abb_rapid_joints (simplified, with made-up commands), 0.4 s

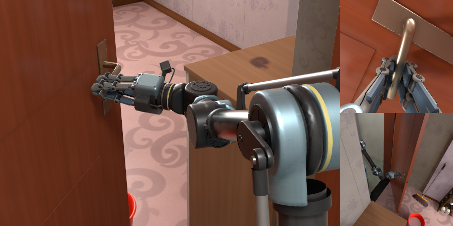R joints 64 19 120 91 58 -15, 796 -607 1070, 100 -10 1, -2 -26 -97, 11. Camera 341 447 1655, 23 -83 -51, -97 -25 -2
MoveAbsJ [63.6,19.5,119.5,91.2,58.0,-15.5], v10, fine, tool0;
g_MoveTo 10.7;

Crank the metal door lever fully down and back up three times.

MoveAbsJ [64.3,22.9,122.7,91.2,59.0,-35.1], v80, fine, tool0;
g_MoveTo 0.0;
